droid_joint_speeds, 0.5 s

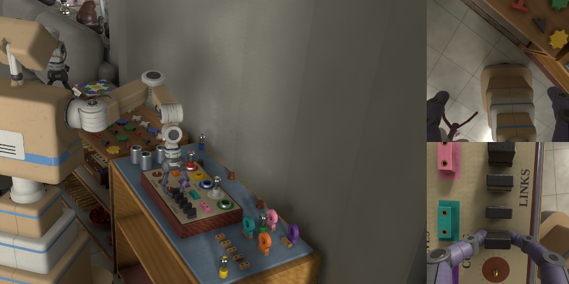R joints 102 19 95 132 68 -1 -12, 100 -561 94, -15 -13 -98, -67 74 0, 23, tips 0 -20 145, 0 19 145. L joints 132 -3 -113 80 -73 42 -99, 404 70 254, 0 0 -100, 0 -100 0, 126, tips 0 75 146, 0 -74 147. Torso joints 396. Base. Camera -1322 -980 1079, 87 18 -46, 23 -97 6

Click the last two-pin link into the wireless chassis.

[-0.07, 0.00, 0.09, -0.04, -0.02, -0.08, 0.06, 0.94, 0.000, 0.000, 0.000, 0.000, 0.000, 0.000, 0.00, -0.01, 0.00, -0.01, 0.00, 0.01, 0.00, 0.00, 0.000, 0.000, 0.000, 0.000, 0.000, 0.000, -0.001, 0.000, 0.000, 0.000]
